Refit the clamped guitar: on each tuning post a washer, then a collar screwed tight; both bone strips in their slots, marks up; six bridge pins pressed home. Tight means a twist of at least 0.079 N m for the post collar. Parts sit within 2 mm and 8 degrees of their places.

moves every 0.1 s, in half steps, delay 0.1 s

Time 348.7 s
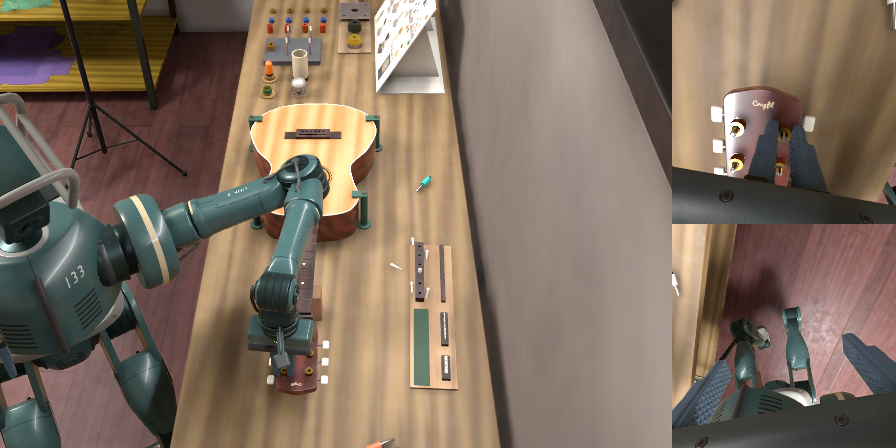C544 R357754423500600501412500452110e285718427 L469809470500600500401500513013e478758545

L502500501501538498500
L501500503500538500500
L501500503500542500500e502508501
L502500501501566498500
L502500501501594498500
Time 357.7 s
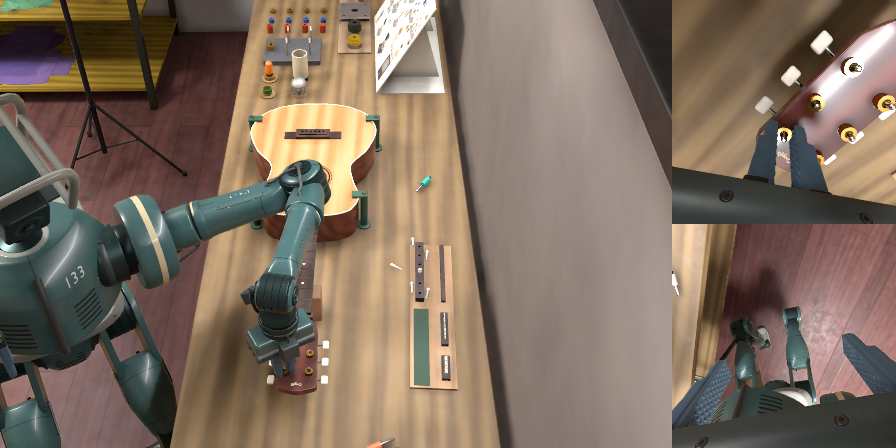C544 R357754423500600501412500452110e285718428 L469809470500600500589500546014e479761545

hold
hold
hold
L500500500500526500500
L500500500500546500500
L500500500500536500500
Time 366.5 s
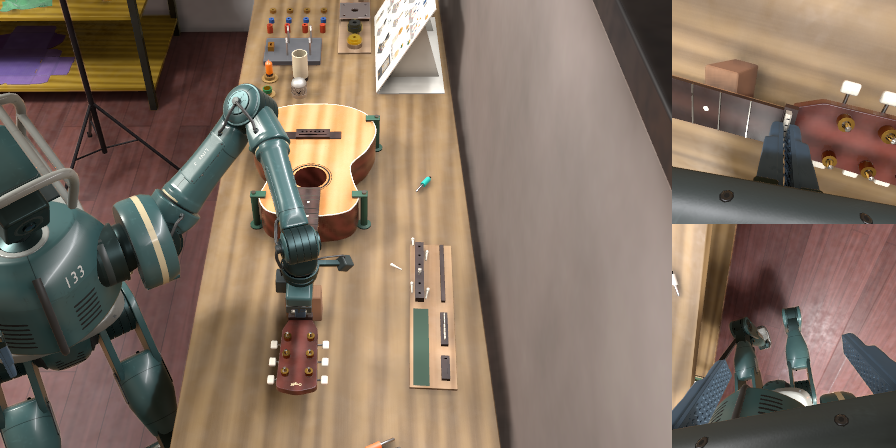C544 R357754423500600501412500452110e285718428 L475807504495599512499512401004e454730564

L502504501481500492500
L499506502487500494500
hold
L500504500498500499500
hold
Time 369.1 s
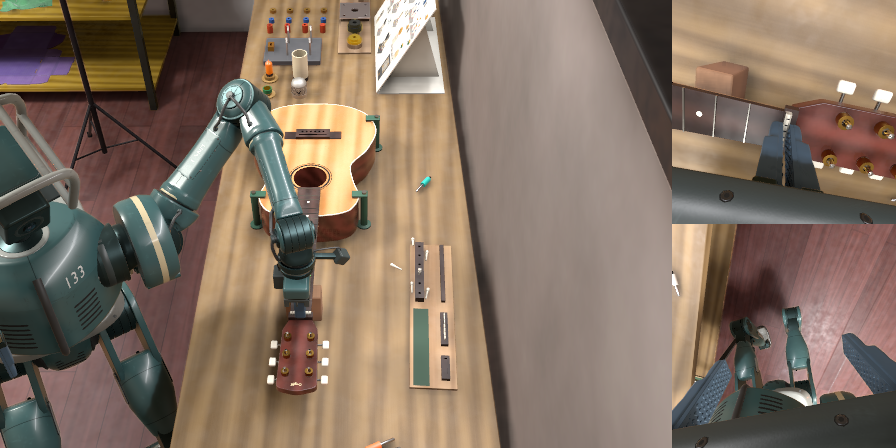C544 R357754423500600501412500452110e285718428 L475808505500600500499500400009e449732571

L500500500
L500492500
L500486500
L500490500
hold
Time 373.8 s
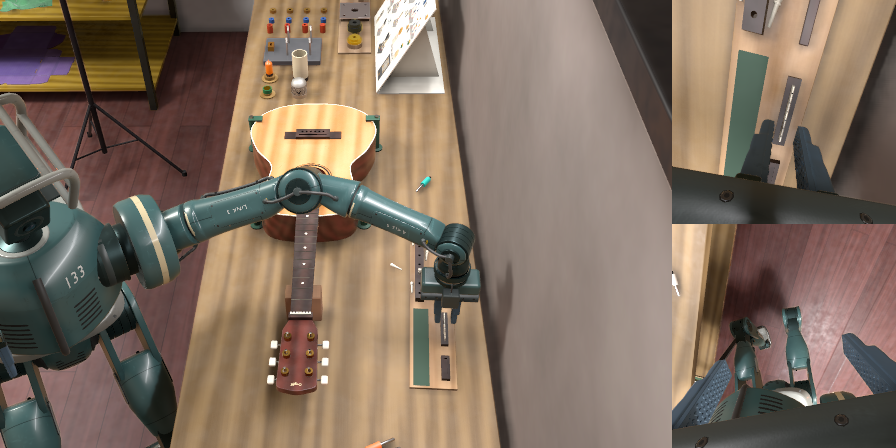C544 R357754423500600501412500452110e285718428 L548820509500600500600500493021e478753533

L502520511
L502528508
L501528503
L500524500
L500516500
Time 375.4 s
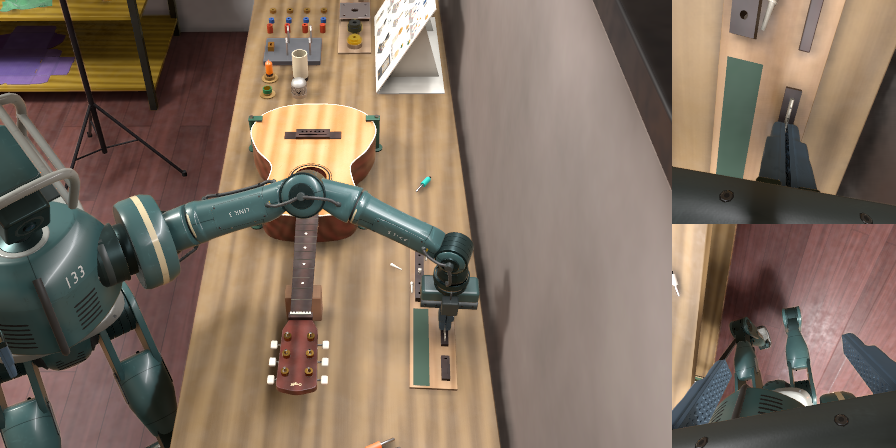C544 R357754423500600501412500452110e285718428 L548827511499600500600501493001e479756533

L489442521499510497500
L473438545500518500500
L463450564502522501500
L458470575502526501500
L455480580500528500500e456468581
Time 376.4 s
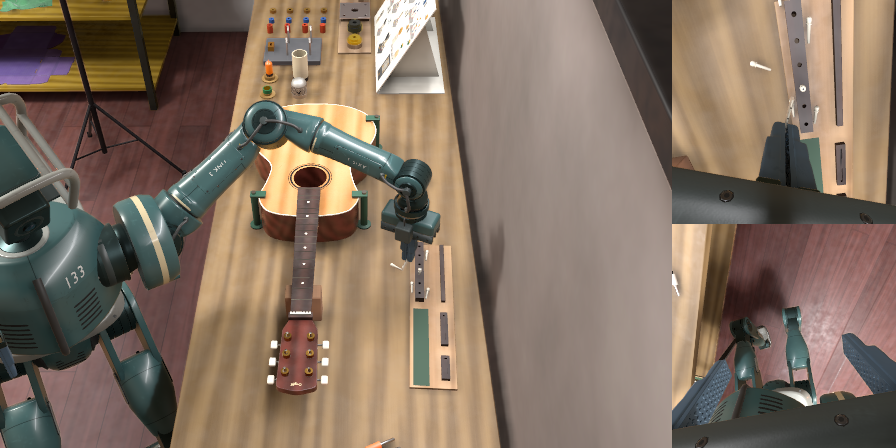C544 R357754423500600501412500452110e285718427 L529809545500600500589500455001e461739565

L449476593500530500500
L449476593502530501500
L449478593502530501500
L449478593502530501500
L449480593502528501500
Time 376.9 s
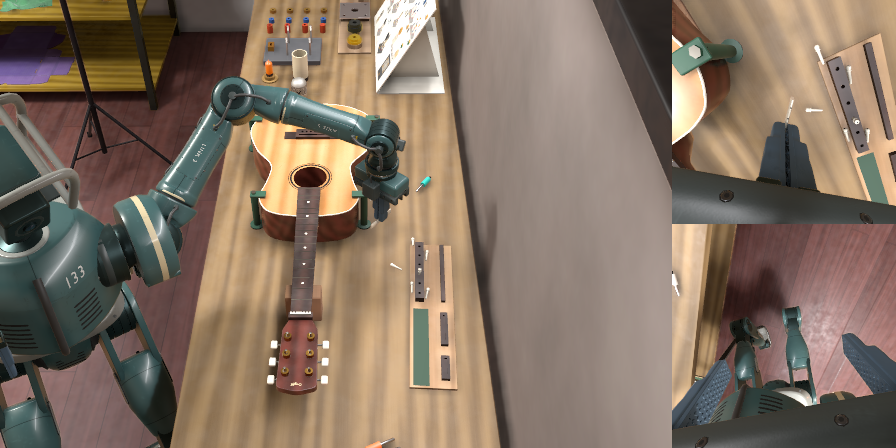C544 R357754423500600501412500452110e285718427 L515804570501600500574499432001e444734578

L450484594502528501500
L448488595502530501500
L449492593500530500500e447518537
L452494588499528502500e453520532
L457494580502524501500e460524529
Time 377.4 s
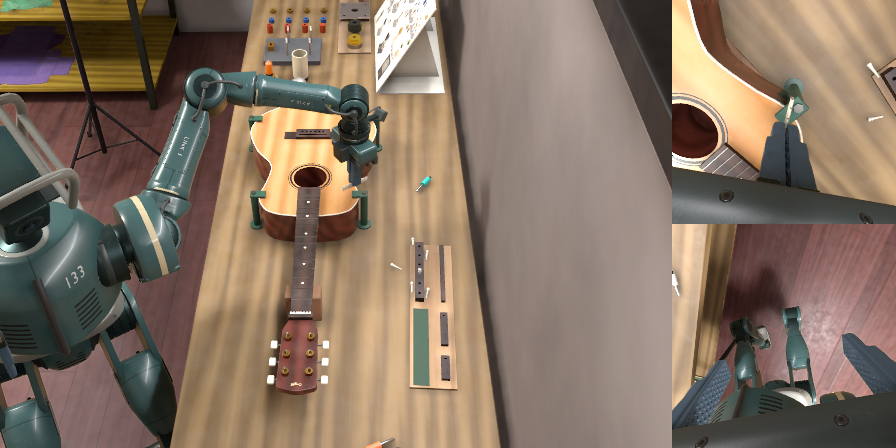C544 R357754423500600501412500452110e285718427 L502801595501600499553499415001e429736588

L461492575502524501500e460560546
L459492578502526501500e460604562
L455494588500526500500e468620556
L451496593502526501500e478610538
L449494593502526501500e487586523
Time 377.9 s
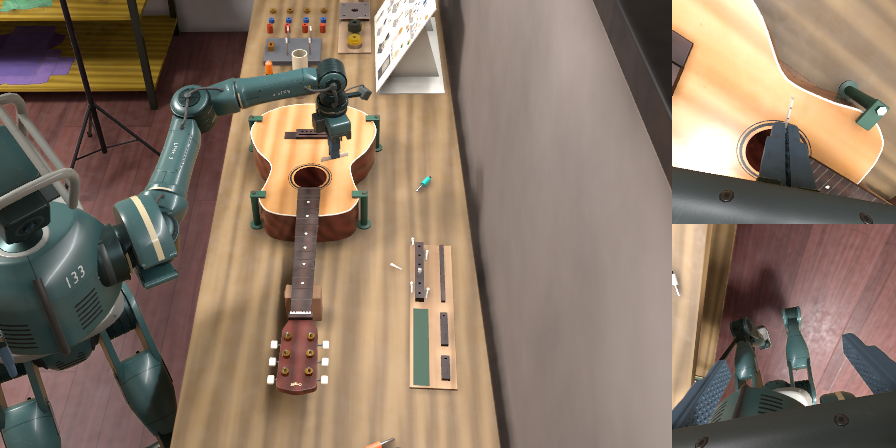C544 R357754423500600501412500452110e285718428 L490800616501600499532499405001e418755601

L448494595502528501500e494560513
L449494593502530501500e498536506
L451496585502528501500e496514502
L457498577502524501500e502498501
L470502557502518501500e503494499
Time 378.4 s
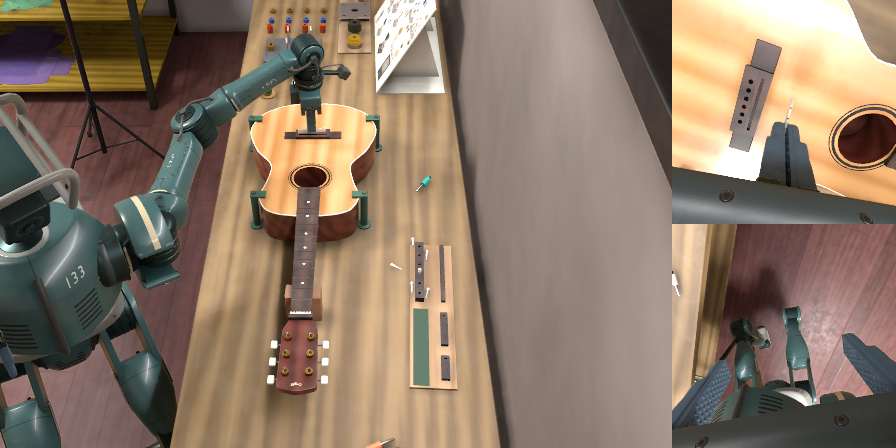C544 R357754423500600501412500452110e285718428 L476799640500600499507499400001e416770604

L483506537502512501500
L494506517502506501500
hold
hold
hold
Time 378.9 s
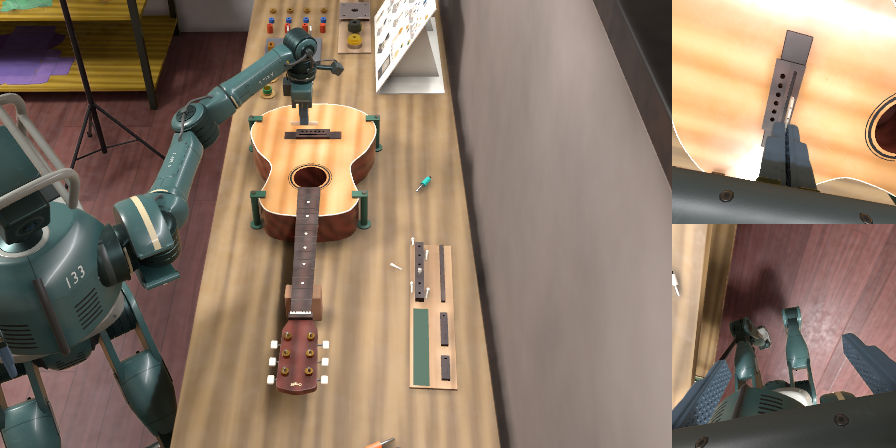C544 R357754423500600501412500452110e285718428 L473801647500600500499500400001e417769604

hold
L516506501500502500500
L531516501
L527524499
L512526500
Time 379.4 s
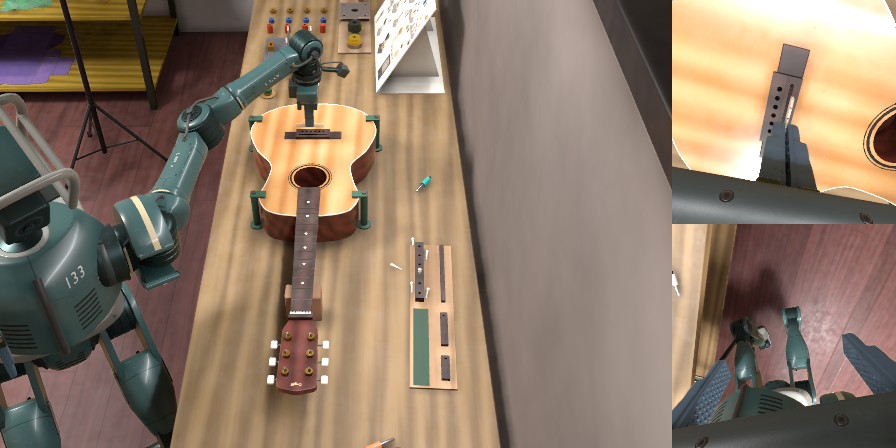C544 R357754423500600501412500452110e285718428 L477803647500600500498500400001e420769603

L502516501
hold
hold
hold
L499504502516500501500
L496506502529502502500e468528508
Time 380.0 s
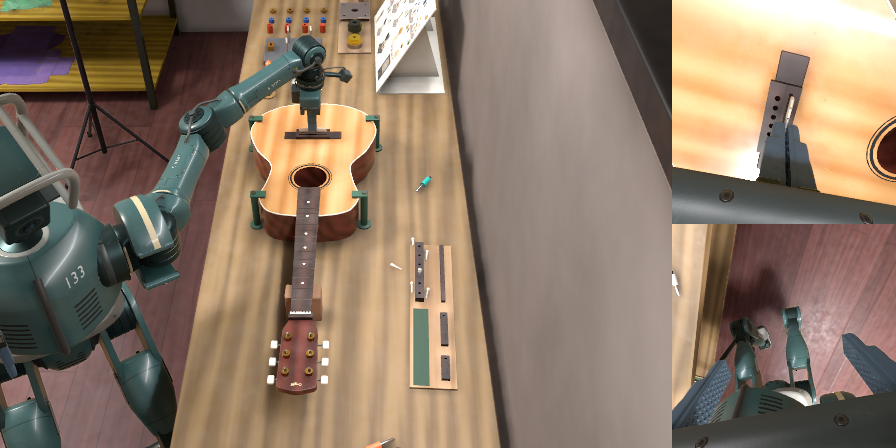C544 R357754423500600501412500452110e285718428 L478806647500600500498500400001e420771604

L497508501527502503500e480542506
L500508500516500501500e493538503
L501508498
L502506497
L505502496
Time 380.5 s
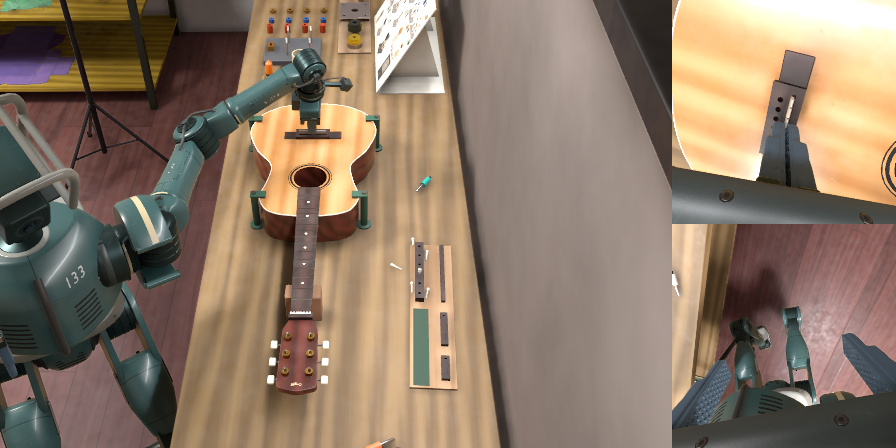C544 R357754423500600501412500452110e285718428 L477808647498598518497518402001e416778605

L507502497497500501500
L504502501487500498500
L503504502476500496500
L501504503474500495500
L498504503481500497500
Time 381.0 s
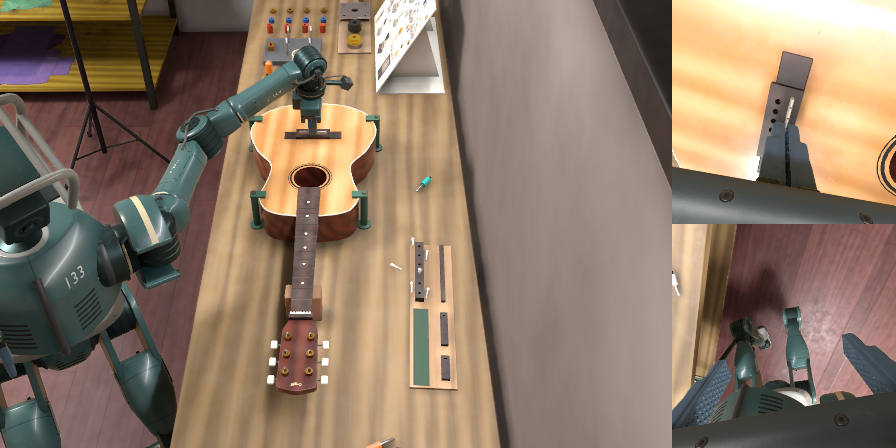C544 R357754423500600501412500452110e285718428 L478808647498599511498511401001e419777604

L499504502
hold
hold
L499506502
L501512503
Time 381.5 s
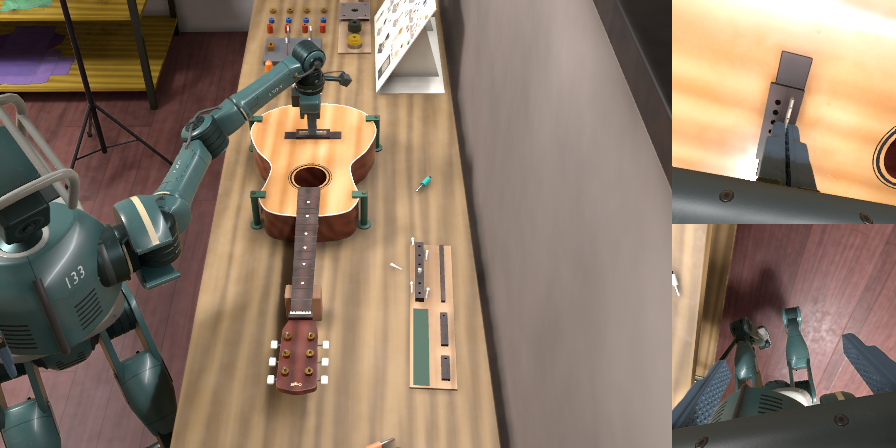C544 R357754423500600501412500452110e285718428 L478809647500600500498500400001e421776604

L501514503
L501516503
hold
L499516504499500502500
hold
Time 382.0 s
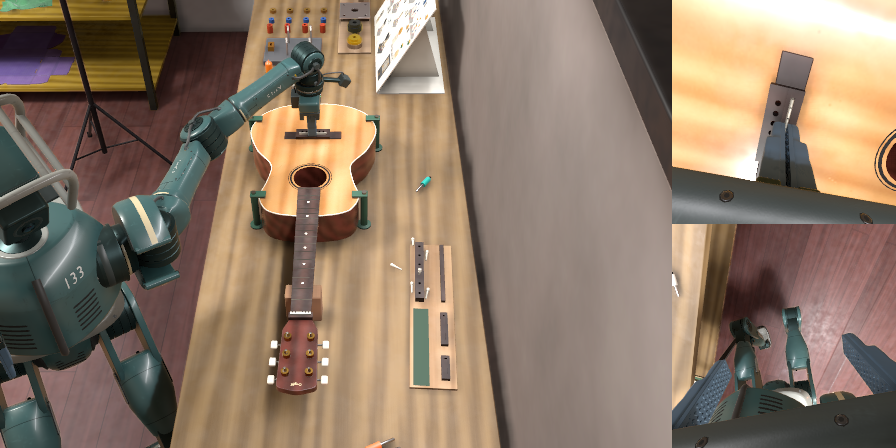C544 R357754422500600501412500452110e285718428 L478809647501600500498501400001e420777604

hold
L499506502
L500500500
L500498500
hold
hold
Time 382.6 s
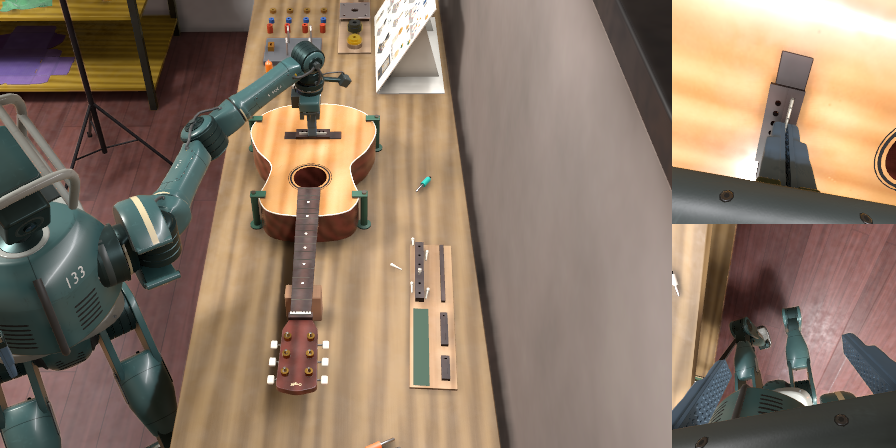C544 R357754423500600501412500452110e285718428 L478809647501600500498500400001e420777604

L499506502
L499514504
L499516504
L501514503
L499508502
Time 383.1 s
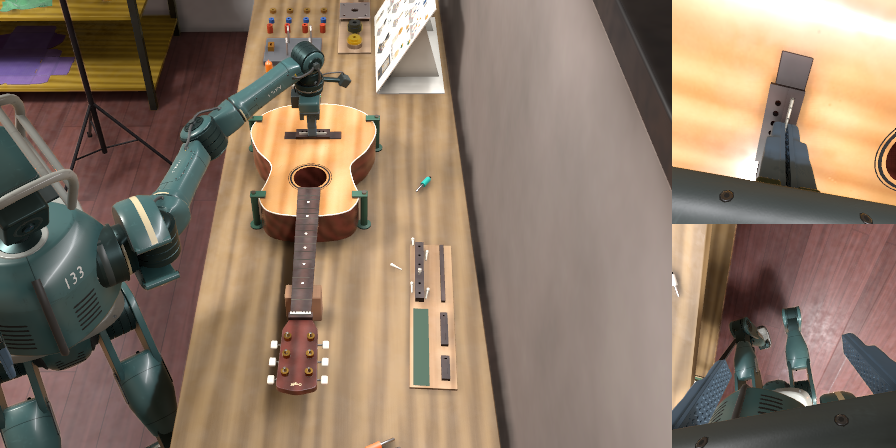C544 R357754422500600501412500452110e285718428 L478809647501600500498500400001e421777604

L500502500
hold
hold
L499500502501500503520
hold
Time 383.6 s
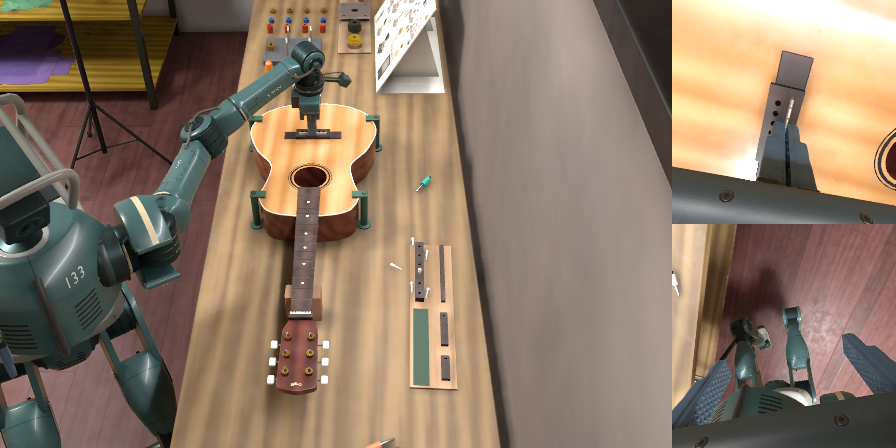C544 R357754423500600501412500452110e285718428 L478809647501600500498500400001e420777604

hold
L500500500500500500500
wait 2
L500498500
L498494499
L501490498
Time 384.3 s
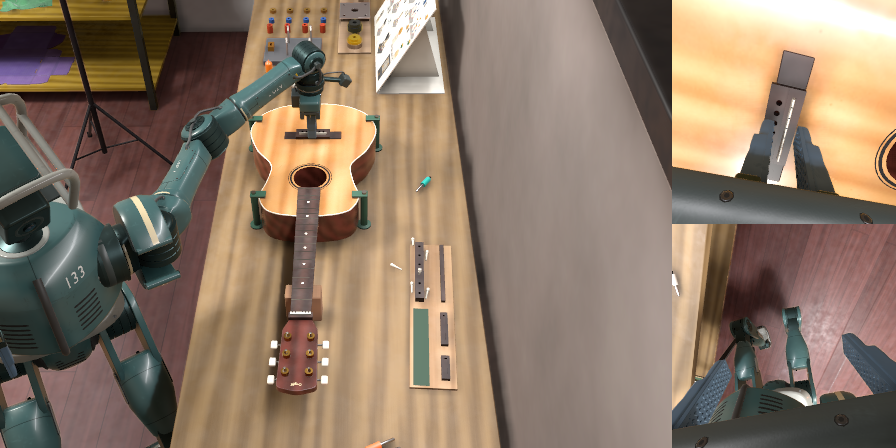C544 R357754423500600501412500452110e285718428 L477809647500600500498500400021e421776604

L500492500
hold
hold
hold
L504486491
L510472478
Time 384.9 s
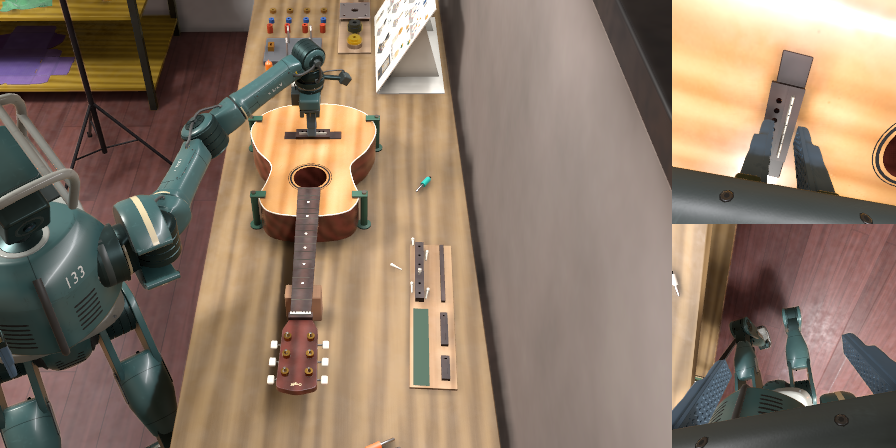C544 R357754423500600501412500452110e285718428 L477808647500600500498500400021e421776604

L522472452e501504498
L534482426
L541490412e500500500
L541496408500500500500e497480501
L542498406e497470498
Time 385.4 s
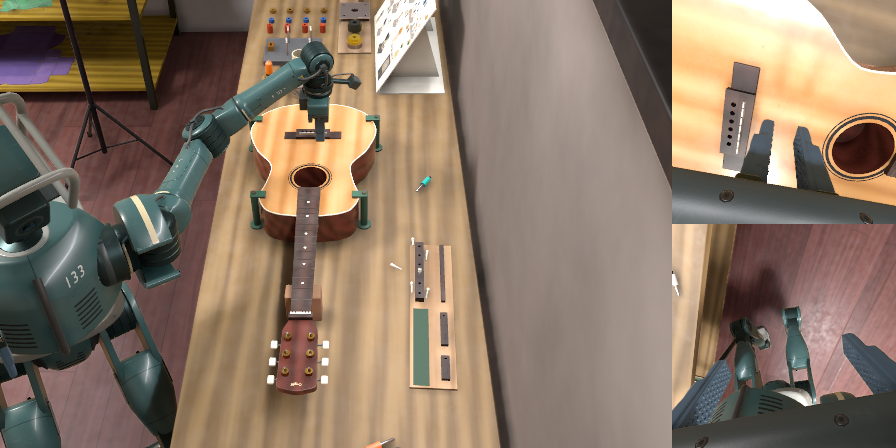C544 R357754423500600501412500452110e285718427 L484802633500600500498500400021e421775604

L543500404498500499500e509472497
L542500406e516468494
L543498404
L542498406e531478489
L542500406e533472486
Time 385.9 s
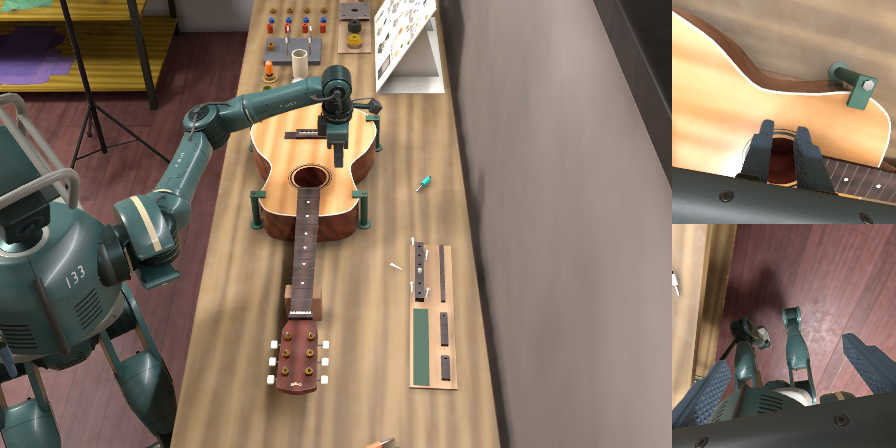C544 R357754423500600501412500452110e285718428 L495801608500600501498501400021e424768602

L542500406
L541498408
L539500415e542480480
L533504428e535476480
L523508450
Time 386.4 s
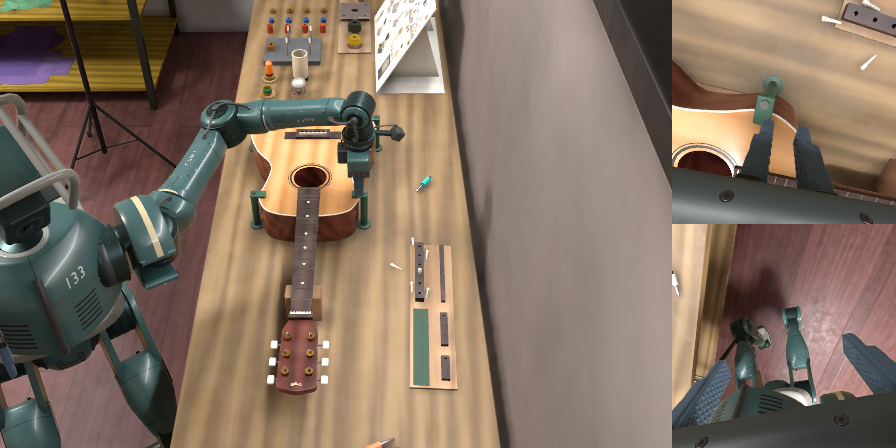C544 R357754423500600501412500452110e285718428 L506801584500600501498501400021e435762598

L514510471
L507508486
hold
hold
hold
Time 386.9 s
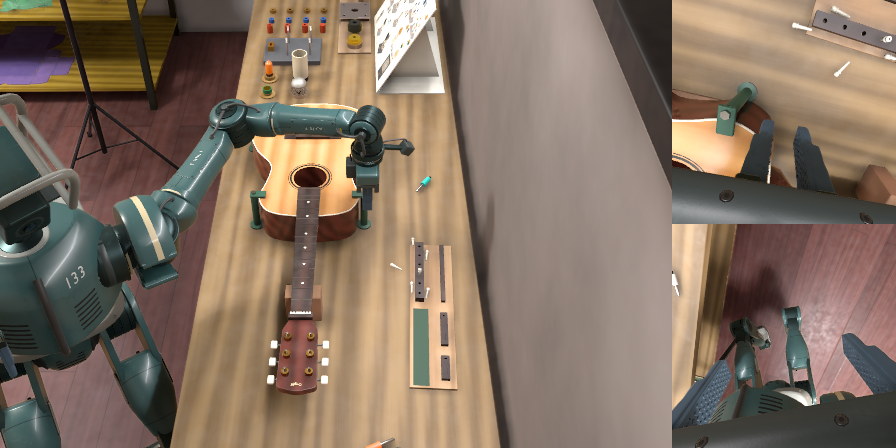C544 R357754423500600501412500452110e285718428 L509802576500600501498501400021e439761595

B500500505
B500500519
B500500537
B500500551
B500500557
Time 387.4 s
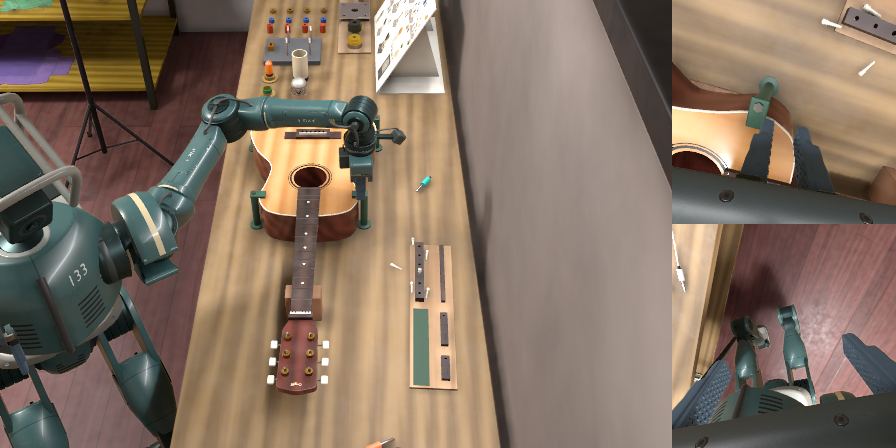C544 R364754423500600501416500446110e289718424 L504802588500600501505501400021e434761600

B500500554
B500500541
B500500523
hold
hold
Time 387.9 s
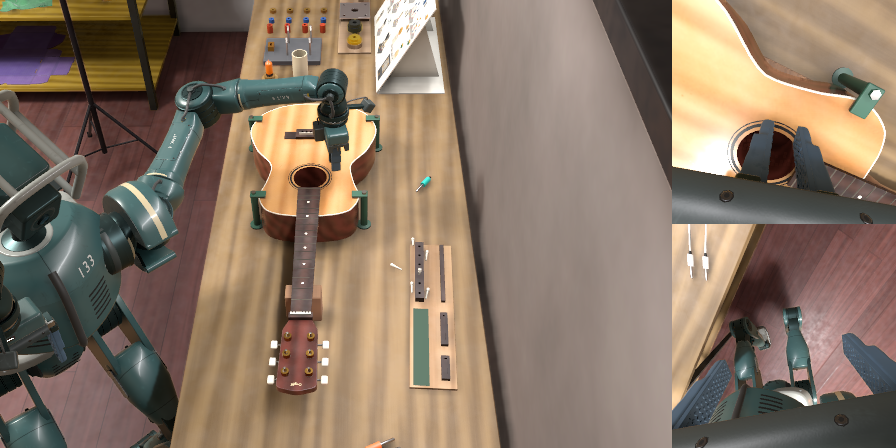C544 R376754427499600500425500434110e305718416 L491802610500600500520500402021e418761613

hold
hold
L501500498500500500504
L510502485500502500500
L524504468
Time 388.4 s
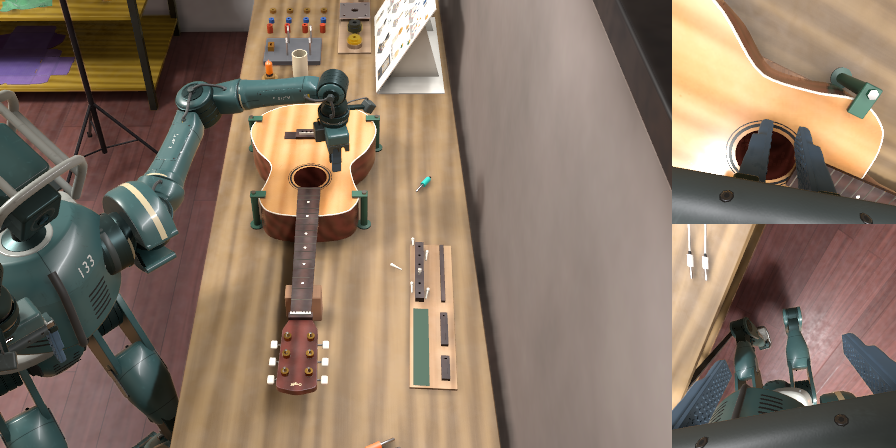C544 R376754427499600500424500435110e304718416 L492802609500600500520500402025e419761613

L541506445499506502500
L552508431499506502500
L559510421500508500500
L560510420499508497500e570520474
L561512418498508499500
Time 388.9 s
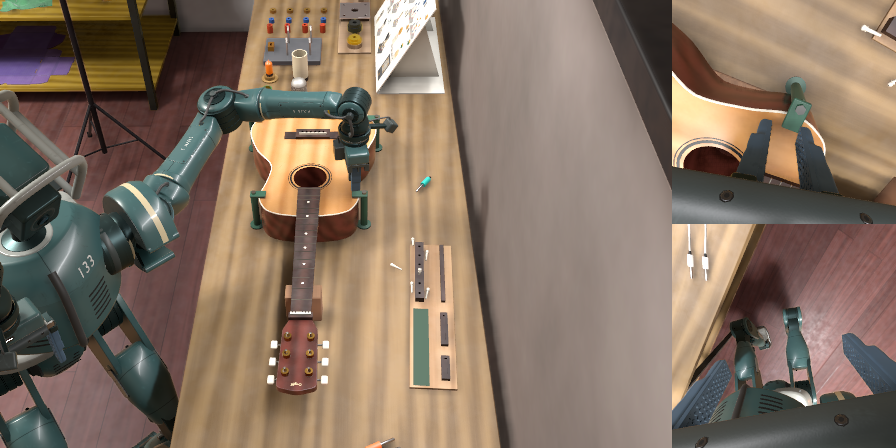C544 R376754427499600500424500435110e304718416 L503804594499600500515500401025e431761609

L562514419500508500500
L561520418500508500500
L560522420500508500500
L559526421498508499500
L559530421498508499500
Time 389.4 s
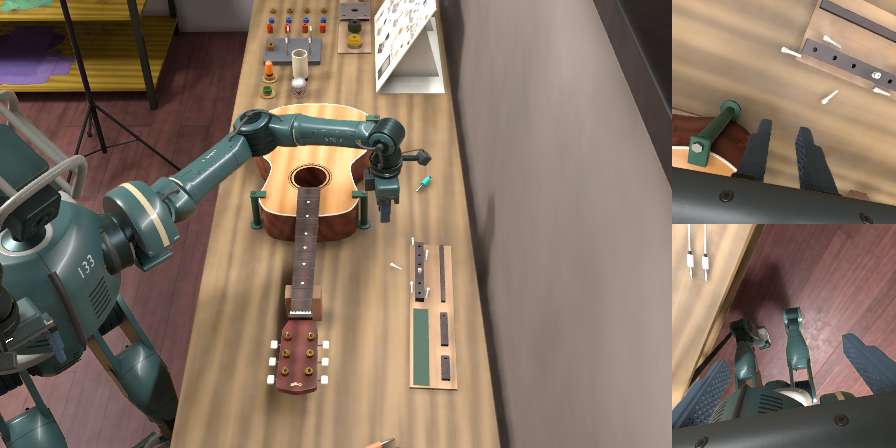C544 R376754427500600500424500435110e304718416 L520808571499600500506500400025e450769598

L559532424501508498500
L556532425500508500500
L552530431500506500500
L543528442501506498500
L529524459
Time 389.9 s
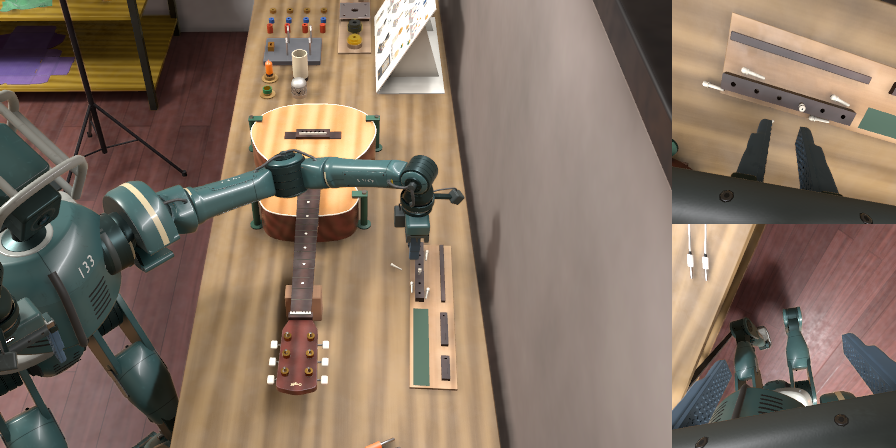C544 R376754426500600500424500434110e304718416 L534816553499600500500500400025e467782578

L518522476
L508512491498502499500
hold
L502500501500500500500
hold
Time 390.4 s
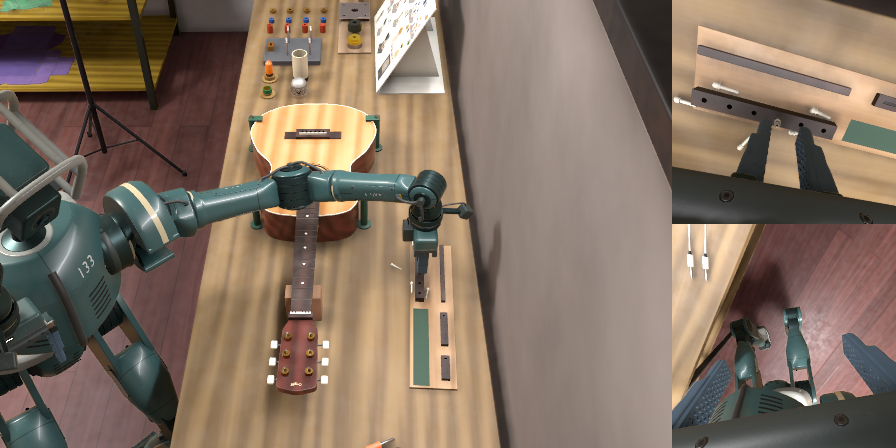C544 R376754427500600500424500435110e304718416 L538820546500600500497500400025e471785571

L500500500
L499500502500500500491
L497512508
L495522511
L497526508
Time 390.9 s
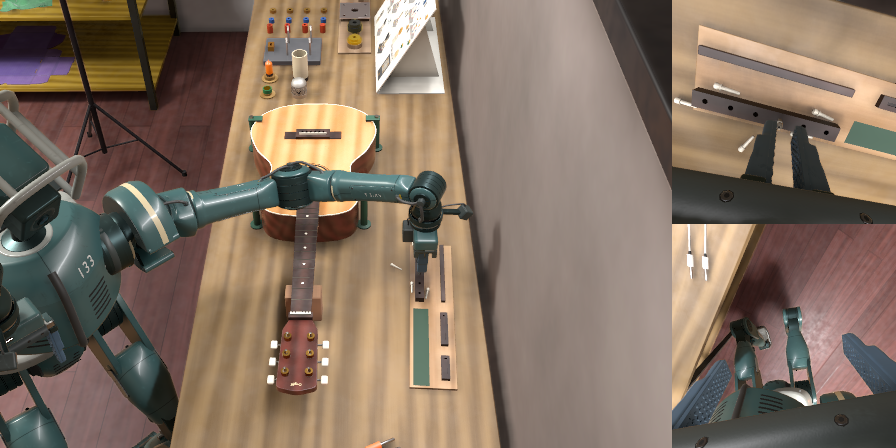C544 R376754426499600501424500435110e304718416 L538821547500600500498500400016e470785572

L499522502
hold
L499504502
hold
L500500500
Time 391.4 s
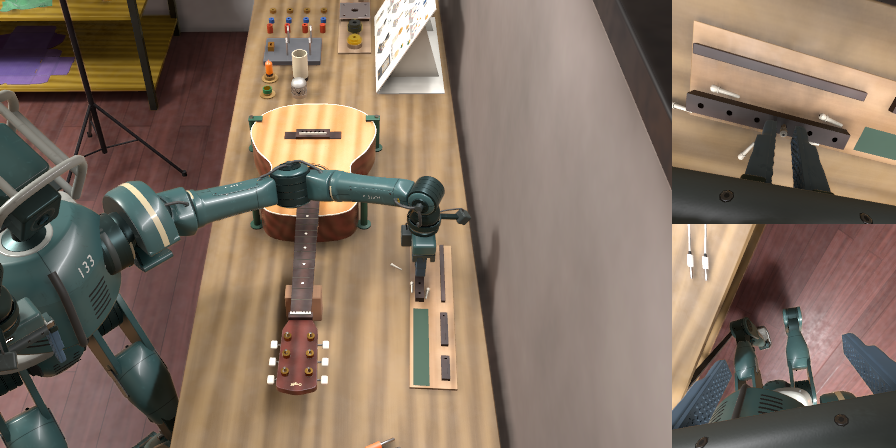C544 R376754427499600500424500434110e304718416 L538825548500600500498500400016e469786574

L501500498500500500484
hold
L500500500
hold
hold
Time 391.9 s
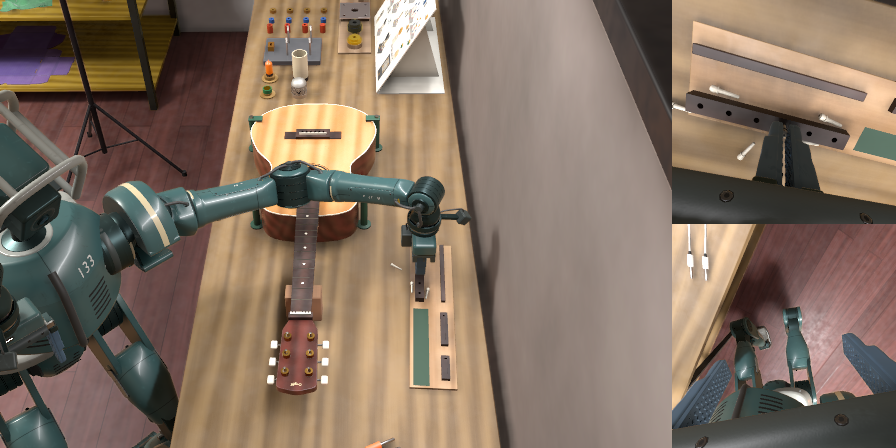C544 R376754427499600500424500435110e304718416 L538825548500600500498500400004e469786574

hold
L500480500501500498500
L498456503
L488434518
L475428539
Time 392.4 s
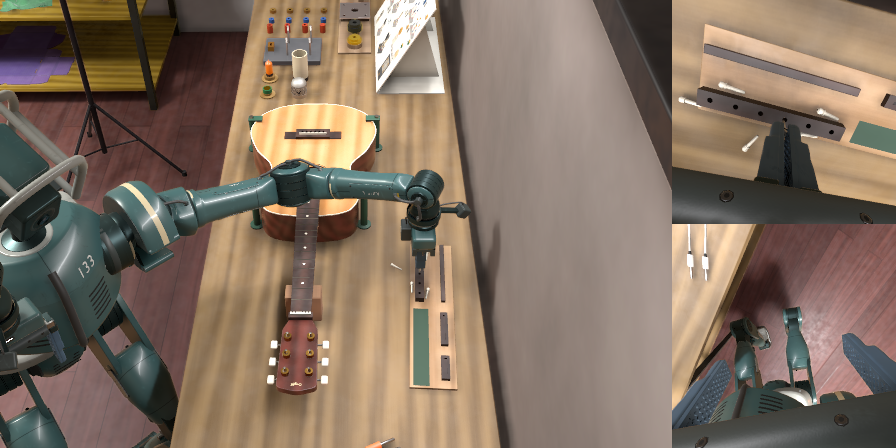C544 R376754426499600500424500435110e304718416 L537819549500600500498500400003e469785574

L461436563
L451450578
L445460584
L443464587e434452576
L443468587
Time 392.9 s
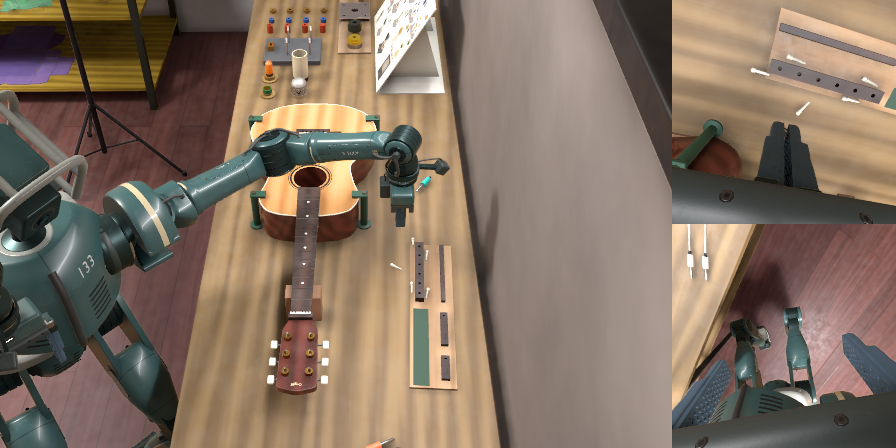C544 R376754427499600501424500434110e304718416 L527806565501600500498500400003e460776588

L443472587
L442480589e424442551
L443484592e419438543
L443488592500502500500e427458536
L444492590
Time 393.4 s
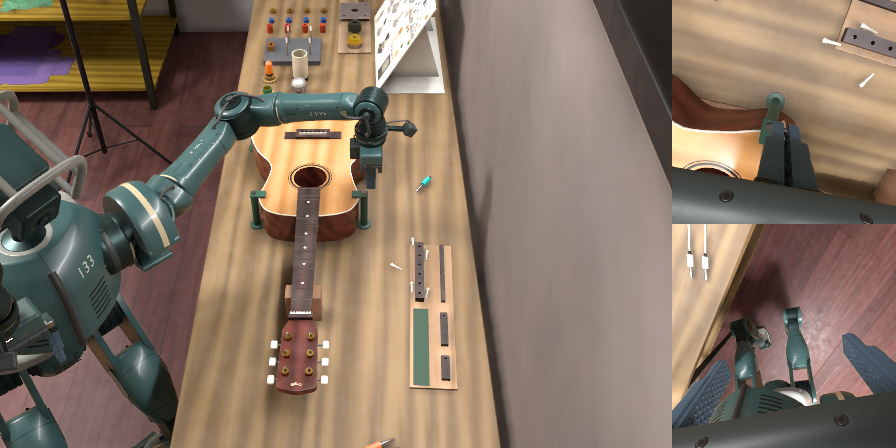C544 R376754426499600501424500435110e304718416 L510799591501600500498500400003e440762604

L443496592
L440496592
L440496592502500501500
L442498593e446502517
L443498592e452506514
